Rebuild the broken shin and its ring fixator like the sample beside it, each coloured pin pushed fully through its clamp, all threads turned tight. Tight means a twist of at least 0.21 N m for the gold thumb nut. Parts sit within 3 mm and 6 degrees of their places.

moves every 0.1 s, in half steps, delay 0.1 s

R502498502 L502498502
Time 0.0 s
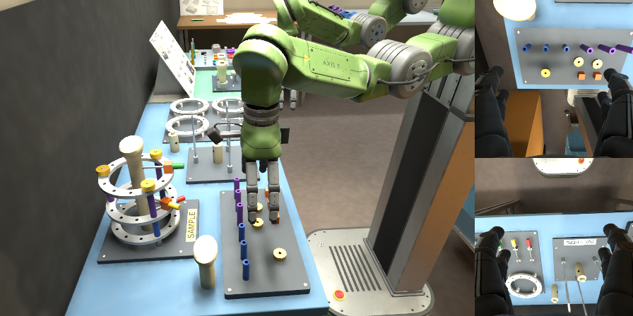C533 R536597489500600500506500400126t518426647i518574647m482574647r482426647e603556521 L511597374500600500494500600126t518574647i518426647m482426647r482574647e579550408

R502494502 L502492500
R502480500e498482500 L502478500e498480500
R502464500e500466500 L502462500e498466500
R504454501e500456500 L502454502e498456500
R504458503e500458500 L504458503e500458500
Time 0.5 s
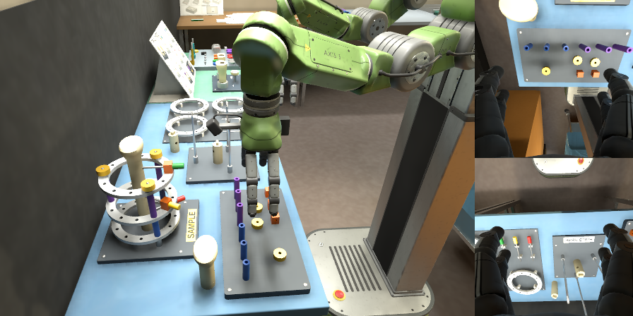C533 R536591489500600500506500400126t518426647i518574647m482574647r482426647e602550521 L511591374500600500494500600126t518574647i518426647m482426647r482574647e579544408

R502470502e500468500 L504468503e500468500
Le500484500
R502498502
hold
hold
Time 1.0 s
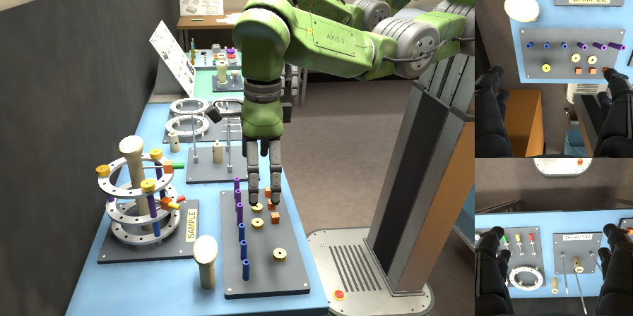C533 R536587489500600500506500400126t518426647i518574647m482574647r482426647e603545521 L511587374500600500494500600126t518574647i518426647m482426647r482574647e579539408

hold
B502500500
B510502501
B523504503
B534506505
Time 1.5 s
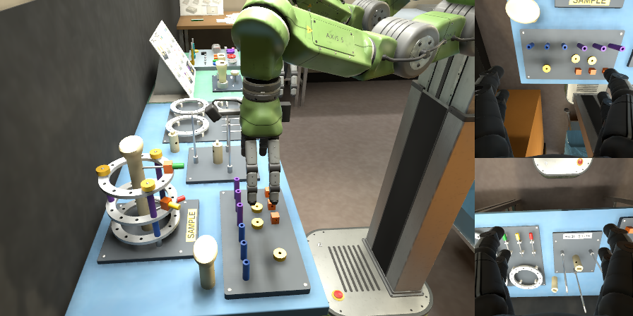C533 R533586488499600500506500400126t518426647i518574647m482574647r482426647e598545520 L509586373499600500494500600126t518574647i518426647m482426647r482574647e575539407

B537506505
B532505504
B520503503
hold
hold
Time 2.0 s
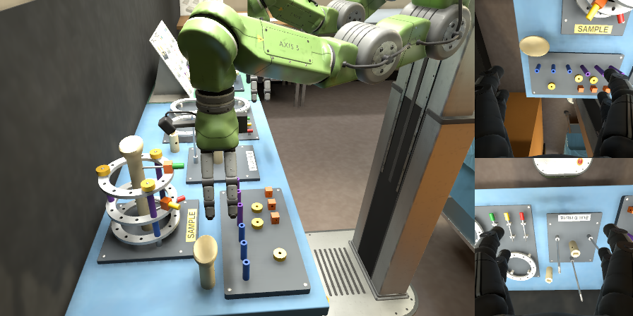C533 R516588483501600500508500400126t518426647i518574647m482574647r482426647e585545517 L493589367501600500492500600126t518574647i518426647m482426647r482574647e563539403

hold
hold
hold
hold
hold
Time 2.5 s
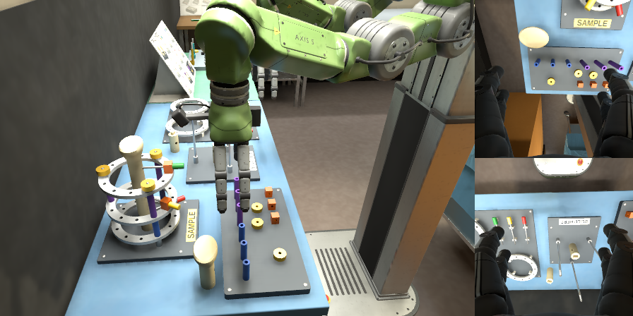C533 R519587484500600500508500400126t518426647i518574647m482574647r482426647e585545517 L497587368500600500492500600126t518574647i518426647m482426647r482574647e563539403

hold
hold
hold
R506498503 L506496503
Rt500495498i500505498m500505498r500495498
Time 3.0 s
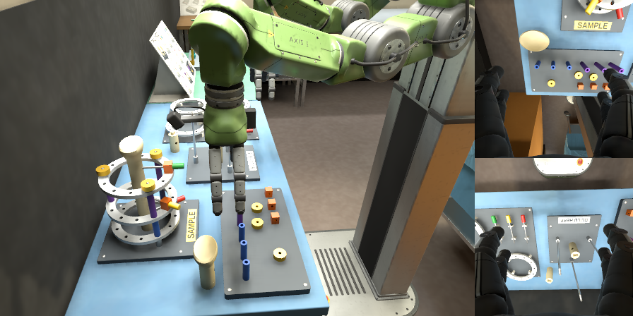C533 R519587484500600500508500400126t518426647i518574647m482574647r482426647e585545517 L497587368500600500492500600126t518574647i518426647m482426647r482574647e563539403

Rt500486492i500515493m500515493r500485493
Rt500478485i500523486m500523486r500477486
Rt500477483i500523484m500523484r500477484
Rt500485487i500516487m500516487r500484487
Ri500509493m500509493r500491493
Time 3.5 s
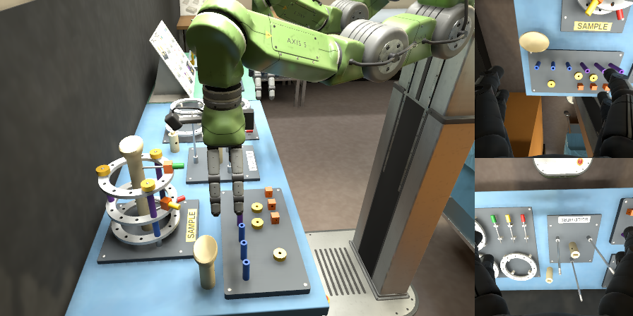C533 R518587483500600500508500400126t518400629i518599632m482599632r482401632e585545517 L496587368500600500492500600126t518574647i518426647m482426647r482574647e563539403

Rt500499498
hold
R499500504t500503502i500497502m500497502r500503502
R497506516t500505504i500494504m500494504r500506504
R494512531t500505504
